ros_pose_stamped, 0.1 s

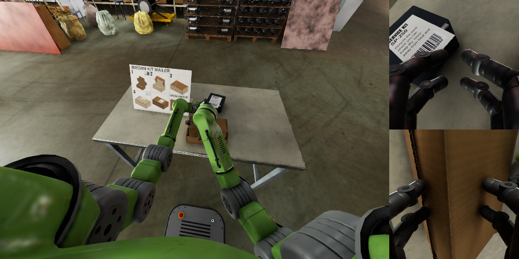R 536 20 115, 42 1 -91, 91 2 42, 62, tips 18 -38 147, 18 39 147, -18 39 147, -18 -38 147. L 733 -1 78, 53 -65 -54, -85 -43 -31, 14, tips 19 15 147, 18 -15 146, -18 -15 147, -18 16 147. Base. Camera 106 11 707, 58 8 -81, 14 -99 0
right_pose: {position: {x: 0.5357, y: 0.0199, z: 0.1153}, orientation: {x: 0.684, y: 0.697, z: 0.154, w: 0.150}}
right_gripper: {position: 0.0619}
right_thumb: {thumb_x: 0.0184, thumb_y: -0.0385, thumb_z: 0.1467}
right_index: {index_x: 0.0184, index_y: 0.0394, index_z: 0.1466}
right_middle: {middle_x: -0.0184, middle_y: 0.0395, middle_z: 0.1467}
right_ring: {ring_x: -0.0184, ring_y: -0.0384, ring_z: 0.1467}
left_pose: {position: {x: 0.7335, y: -0.0013, z: 0.0776}, orientation: {x: 0.707, y: -0.521, z: 0.464, w: 0.120}}
left_gripper: {position: 0.0136}
left_thumb: {thumb_x: 0.0189, thumb_y: 0.0147, thumb_z: 0.1467}
left_index: {index_x: 0.0184, index_y: -0.0150, index_z: 0.1465}
left_middle: {middle_x: -0.0184, middle_y: -0.0149, middle_z: 0.1467}
left_ring: {ring_x: -0.0184, ring_y: 0.0156, ring_z: 0.1467}
base: {forward: 0.0000, left: 0.0000, turn_left: 0.000}

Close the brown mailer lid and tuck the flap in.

right_pose: {position: {x: 0.5304, y: 0.0185, z: 0.1163}, orientation: {x: 0.685, y: 0.704, z: 0.136, w: 0.130}}
right_gripper: {position: 0.0660}
right_thumb: {thumb_x: 0.0184, thumb_y: -0.0408, thumb_z: 0.1467}
right_index: {index_x: 0.0184, index_y: 0.0414, index_z: 0.1466}
right_middle: {middle_x: -0.0184, middle_y: 0.0415, middle_z: 0.1467}
right_ring: {ring_x: -0.0184, ring_y: -0.0406, ring_z: 0.1467}
left_pose: {position: {x: 0.7333, y: -0.0013, z: 0.0778}, orientation: {x: 0.706, y: -0.520, z: 0.465, w: 0.119}}
left_gripper: {position: 0.0138}
left_thumb: {thumb_x: 0.0189, thumb_y: 0.0148, thumb_z: 0.1467}
left_index: {index_x: 0.0184, index_y: -0.0149, index_z: 0.1468}
left_middle: {middle_x: -0.0184, middle_y: -0.0152, middle_z: 0.1468}
left_ring: {ring_x: -0.0184, ring_y: 0.0154, ring_z: 0.1469}
base: {forward: 0.0001, left: 0.0000, turn_left: 0.000}
